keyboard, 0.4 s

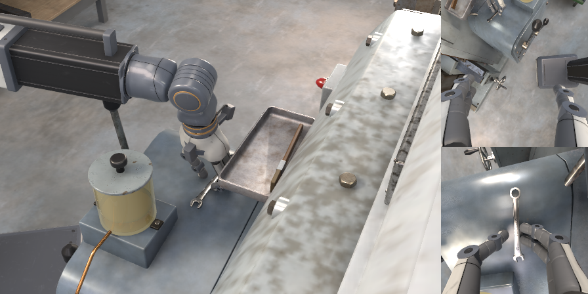R -26 730 742, 9 98 19, 82 4 -57, 18, tips 0 -18 145, 12 17 146, -12 17 146. L -173 473 1071, 13 95 -28, -99 13 -4, 126, tips 0 75 145, 12 -74 147, -12 -74 147. Camera 1693, -1 66 75, 100 1 0

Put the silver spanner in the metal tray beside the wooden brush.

R> x9 thumb 0 6 -1 index 0 -4 0 middle 0 -4 0
